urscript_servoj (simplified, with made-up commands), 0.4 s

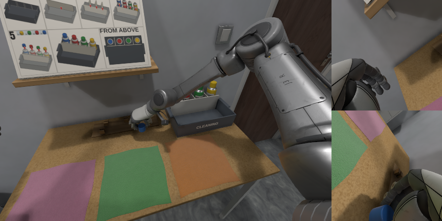R joints 104 46 -126 97 -41 4 119, 638 -30 61, 35 -4 -94, 13 99 0, 29, tips 15 29 134, 24 74 136, 6 74 135, -11 67 131. L joints 106 105 -92 124 -101 71 -131, 488 398 248, -3 14 -99, -99 -15 1, 69, tips 12 -8 134, 25 -93 135, 6 -93 135, -11 -94 131. Torso joints 605. Base. Head -15 38. Camera 138 -21 546, 76 -21 -62, -26 -97 0
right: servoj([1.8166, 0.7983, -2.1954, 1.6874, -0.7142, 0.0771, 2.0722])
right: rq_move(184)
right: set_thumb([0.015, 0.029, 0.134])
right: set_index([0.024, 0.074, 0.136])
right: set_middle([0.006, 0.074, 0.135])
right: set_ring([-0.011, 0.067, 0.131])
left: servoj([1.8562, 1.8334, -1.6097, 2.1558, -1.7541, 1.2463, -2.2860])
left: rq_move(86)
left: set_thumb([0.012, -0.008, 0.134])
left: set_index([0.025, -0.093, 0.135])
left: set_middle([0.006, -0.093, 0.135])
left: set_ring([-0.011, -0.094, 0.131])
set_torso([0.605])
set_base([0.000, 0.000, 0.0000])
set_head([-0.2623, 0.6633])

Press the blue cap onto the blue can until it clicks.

right: servoj([1.8846, 0.9592, -2.2091, 1.8004, -0.7231, 0.1344, 2.0465])
right: rq_move(220)
right: set_thumb([0.018, 0.063, 0.121])
right: set_index([0.022, 0.050, 0.127])
right: set_middle([0.006, 0.061, 0.131])
right: set_ring([-0.012, 0.068, 0.131])
left: rq_move(85)
set_base([0.000, 0.000, -0.0003])
